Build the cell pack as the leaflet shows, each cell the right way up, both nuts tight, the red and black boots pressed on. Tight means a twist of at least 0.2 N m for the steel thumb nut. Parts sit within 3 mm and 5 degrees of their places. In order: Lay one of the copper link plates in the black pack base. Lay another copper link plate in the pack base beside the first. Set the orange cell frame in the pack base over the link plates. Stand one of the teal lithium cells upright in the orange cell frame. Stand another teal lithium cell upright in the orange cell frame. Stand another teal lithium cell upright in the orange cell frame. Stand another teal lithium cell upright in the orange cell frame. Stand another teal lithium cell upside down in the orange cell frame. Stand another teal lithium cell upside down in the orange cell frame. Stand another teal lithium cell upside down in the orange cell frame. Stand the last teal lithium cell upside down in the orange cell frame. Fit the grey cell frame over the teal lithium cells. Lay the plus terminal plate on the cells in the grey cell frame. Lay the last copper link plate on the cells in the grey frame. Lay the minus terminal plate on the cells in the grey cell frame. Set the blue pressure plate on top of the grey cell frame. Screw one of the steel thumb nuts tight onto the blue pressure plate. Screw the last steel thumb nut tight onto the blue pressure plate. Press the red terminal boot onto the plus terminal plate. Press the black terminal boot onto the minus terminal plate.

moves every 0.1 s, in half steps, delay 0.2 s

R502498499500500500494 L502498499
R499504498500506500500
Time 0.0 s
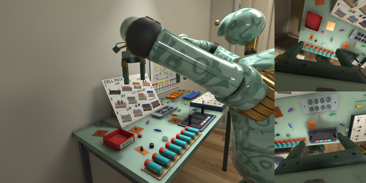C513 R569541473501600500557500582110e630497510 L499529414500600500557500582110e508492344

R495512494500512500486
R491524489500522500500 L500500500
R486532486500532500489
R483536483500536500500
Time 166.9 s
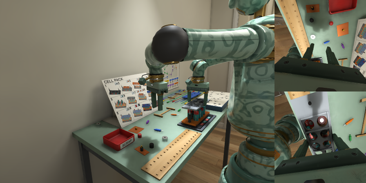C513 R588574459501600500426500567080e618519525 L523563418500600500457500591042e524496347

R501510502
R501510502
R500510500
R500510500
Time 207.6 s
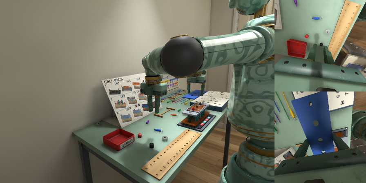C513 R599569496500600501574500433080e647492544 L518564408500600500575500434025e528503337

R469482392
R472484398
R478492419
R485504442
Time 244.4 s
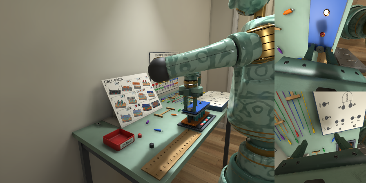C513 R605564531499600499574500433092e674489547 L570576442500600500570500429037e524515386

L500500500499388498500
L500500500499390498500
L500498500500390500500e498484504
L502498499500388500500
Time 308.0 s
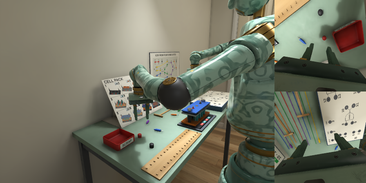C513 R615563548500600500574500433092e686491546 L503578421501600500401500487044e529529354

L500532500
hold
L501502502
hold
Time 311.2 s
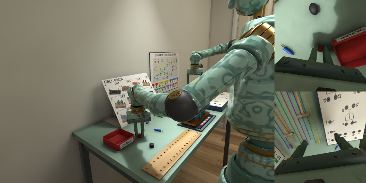C513 R615563548500600500574500433092e686491546 L501598418501600500401500484019e534538354

L527436511
L551436520500502500500
L575446530499504498500
L592460538499504498500
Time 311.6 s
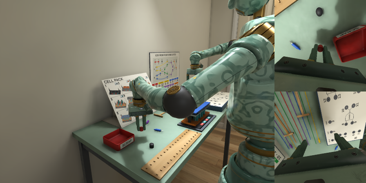C513 R615563548500600500574500433092e686491546 L505588420500600500401500484019e532535353

L601468543499504498500
L604468543499504498500
L606468544499504498500
L604470543499506498500
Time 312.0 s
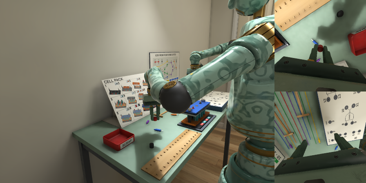C513 R615563548500600500574500433092e686491546 L524580428500600500401500487019e530532355

L606470544
L604468543500504500500e493492572
L604468543500504500500
L601470543502506499500
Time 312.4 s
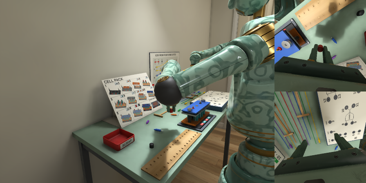C513 R615563548500600500574500433092e686491546 L546573437500600499401499490019e527530366

L599470542500506497500
L593472539499506498500
L575484530
L554498520
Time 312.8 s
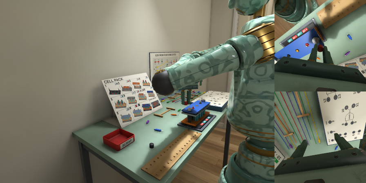C513 R615563548500600500574500433092e686491546 L567567446500600500400500494019e527526385

L527516511
L511526504
L503520500e509528495
hold
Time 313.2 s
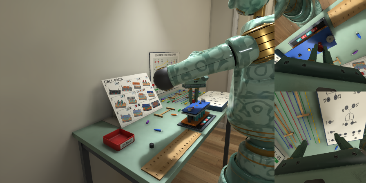C513 R615563548500600500574500433092e686491546 L577568449500600499400500495019e530524397

hold
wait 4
L500500500
L500504500
L500506500
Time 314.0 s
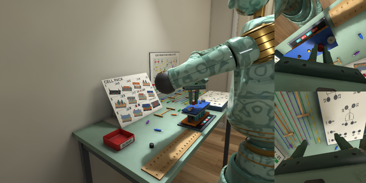C513 R615563548500600500574500433092e686491546 L577570449500600499400500495019e531528396

L500506500
L500506500
L500506500
L500504500
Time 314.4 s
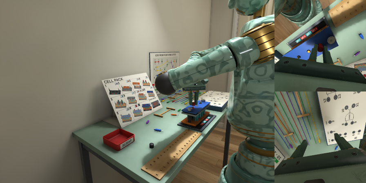C513 R615563548500600500574500433092e686491546 L577571450500600499400500495019e531529396

L500504500
L502504499
L502504499
L500504500
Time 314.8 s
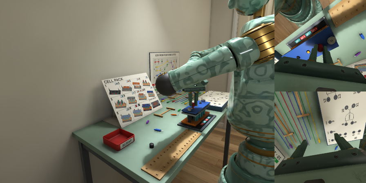C513 R615563548500600500574500433092e686491546 L577572450500600499400500495019e531530396

L500508500
L500508500
L502508499
hold
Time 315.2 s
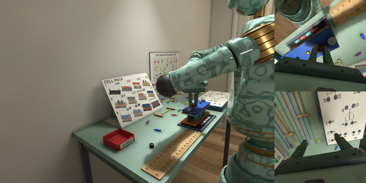C513 R615563548500600500574500433092e686491546 L577574450500600499400500495019e532531395

L502502499
L500500500
hold
hold
hold
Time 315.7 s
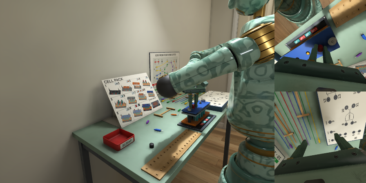C513 R615563548500600500574500433092e686491546 L577574450500600499400500495019e532531395

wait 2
L502504499
L502508499
L502512499
L502516499
L500518497
L500520497
hold
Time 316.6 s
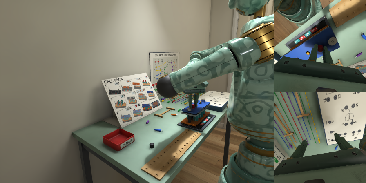C513 R615563548500600500574500433092e686491546 L577575450500600500400500495019e532532395

hold
L502514499
L502508499
L499504498
L500500497
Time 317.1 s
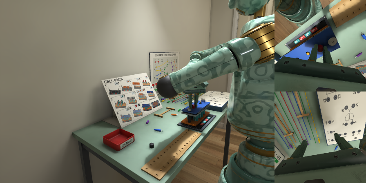C513 R615563548500600500574500433092e686491546 L577575450500600500400500495019e532532395

L502500499
hold
hold
L500498500
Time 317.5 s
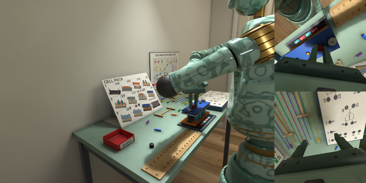C513 R615563548500600500574500433092e686491546 L577575450500600499400500495019e532532395

hold
L500496500
hold
hold
L502500499
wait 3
L500500500500500500512
hold
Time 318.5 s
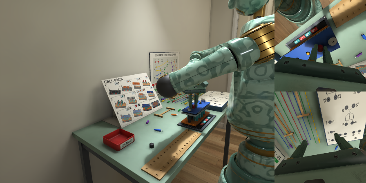C513 R615563548500600500574500433092e686491546 L577575450500600499400500495019e532531395

hold
hold
L500490497
L500472497
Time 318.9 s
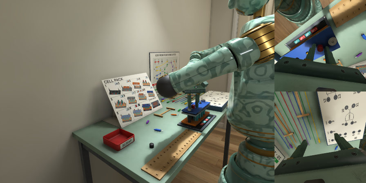C513 R615563548500600500574500433092e686491546 L577575450500600499400500495031e532531395

L495462494
L483468486500496500500
L465482472500494500503
L448496455500492500500
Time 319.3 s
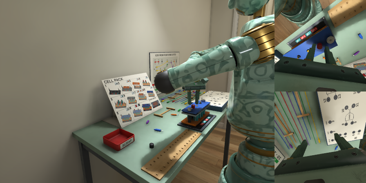C513 R615563548500600500574500433092e686491546 L576569449500600500400500494031e530527396

L433506442500488500503e484508406
L425510435500486500500e491512393
L422510432500486500500
L421510431500486500500
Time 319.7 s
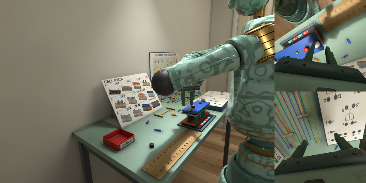C513 R615563548500600500574500433092e686491546 L564569439500600500401500487035e526526382

L421512431500486500503
L419512432498486501500
L419510432498486501500
L420510434500486500500
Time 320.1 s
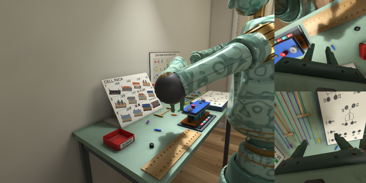C513 R615563548500600500574500433092e686491546 L547571425501600500403501477038e526526359

L419510432500486500504
L419510432501486502500
L423512434501486502500
L430518439500486500500
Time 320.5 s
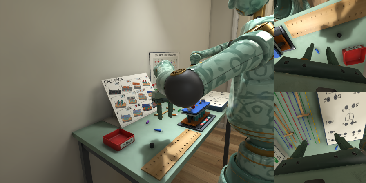C513 R615563548500600500574500433092e686491546 L529573411501600500406501467042e531522340

L441530448498488501500
L459548467
L476558481500498500503
L491550492
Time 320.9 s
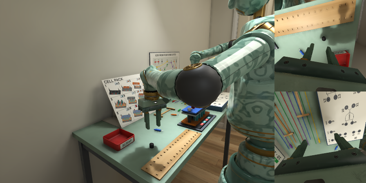C513 R615563548500600500574500433092e686491546 L516577399501600500409501459042e535519330

L499534498
L503516500
L503504500
hold
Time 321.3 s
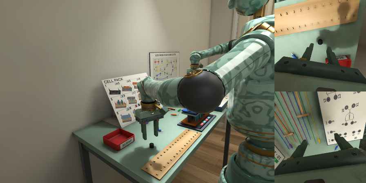C513 R615563548500600500574500433092e686491546 L513588397501600500409501458045e537522330

hold
hold
L502516496500500503496
L503532495500500503494
L505536496
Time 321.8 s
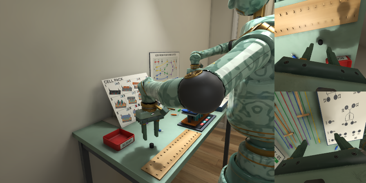C513 R615563548500600500574500433092e686491546 L513589397500600500409500458044e537522330

L503530497500498500497
L503528497
L502524499500500500500
hold
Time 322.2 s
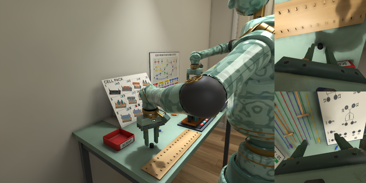C513 R615563548500600500574500433092e686491546 L514595396500600500409500458036e538525330

L499504498
hold
L500498500500500500464
hold
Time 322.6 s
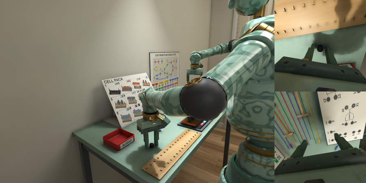C513 R615563548500600500574500433092e686491546 L514599396500600500409500458036e538526330

hold
hold
L502500499
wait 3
L501476502
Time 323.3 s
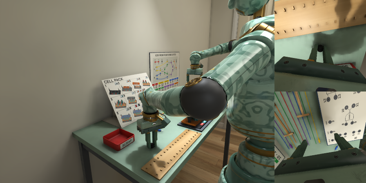C513 R615563548500600500574500433092e686491546 L514599396500600500409500458019e538526330

L507454505
L520440517500502500500
L536438533500506500500
L555448550500508500500
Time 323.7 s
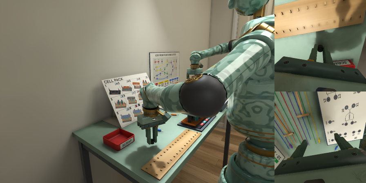C513 R615563548500600500574500433092e686491546 L515592397499600500409499458019e538524329

L570460564499510498500
L578468570499510498500
L579472572500512500500
L579472572500512500500
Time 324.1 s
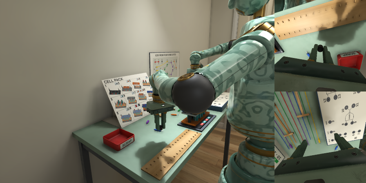C513 R615563548500600500574500433092e686491546 L527582408499600500407499464019e534524335

L579472572499510498500
L579470572499510498500
L579470572500512500500
L578472570502512499500e488502604
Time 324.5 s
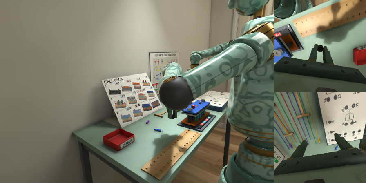C513 R615563548500600500574500433092e686491546 L544576423499600499404499471019e529528351

L578472570502510499500e495496609
L578472570502510499500e500488612
L579470572500510500500e507480617
L579472572500510500500e516478615
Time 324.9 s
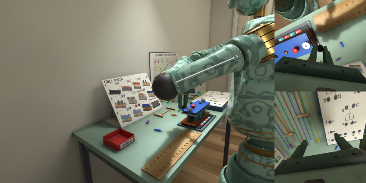C513 R615563548500600500574500433092e686491546 L559571437499600500402499478019e526528374

L578472570502510499500e525478610
L579470572502510499500e533478608
L578472570502512499500
L571478566502512499500
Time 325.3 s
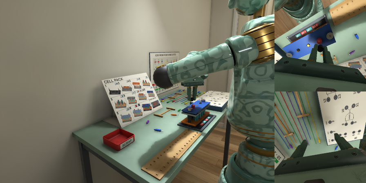C513 R615563548500600500574500433092e686491546 L578564454499600500401499486019e530523399

L565490558502510499500
L547514544502506499500
L530536530
L514544514e524548503
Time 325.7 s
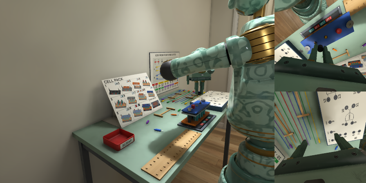C513 R615563548500600500574500433092e686491546 L593561467499600500400499494019e539518418

L504540505
L500522500
hold
L502500499
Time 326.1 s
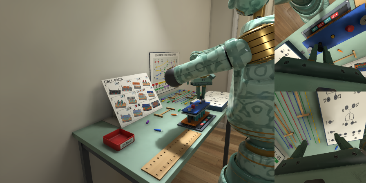C513 R615563548500600500574500433092e686491546 L595570470500600500400500495019e545526421

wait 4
L500502500
L500504500
L502508499
L502510499
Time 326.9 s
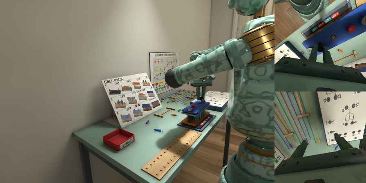C513 R615563548500600500574500433092e686491546 L595570470500600500400500495019e545527420

L500510500
L500506500
L500504500
L502504499
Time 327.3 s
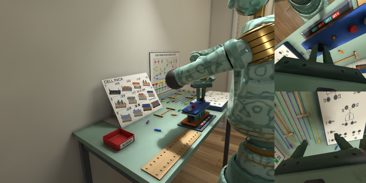C513 R615563548500600500574500433092e686491546 L596572470500600500400500495019e546529420

L502506499
L500508500
L500510500
L500508500
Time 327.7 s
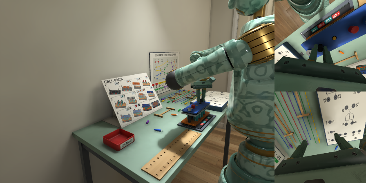C513 R615563548500600500574500433092e686491546 L596573470500600500400500495019e546530420

hold
L502500499
hold
hold
hold
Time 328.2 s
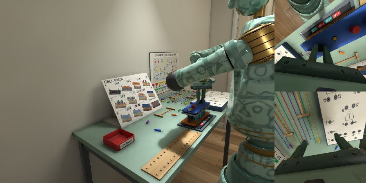C513 R615563548500600500574500433092e686491546 L596575470500600500400500494019e546531419

hold
L500500500
hold
L500504500
L500508500
L500512500
L500516500
L500518500
L502518499
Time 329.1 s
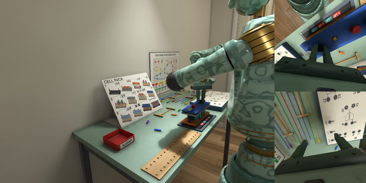C513 R615563548500600500574500433092e686491546 L596575470499600500400499495019e546531419

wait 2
L500512500
L500508500
L500502500
L502500499
hold
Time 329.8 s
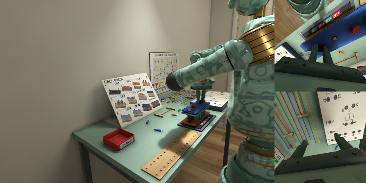C513 R615563548500600500574500433092e686491546 L596575470499600500400499495019e546531419

hold
L500498500
L500496500
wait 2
L502500499
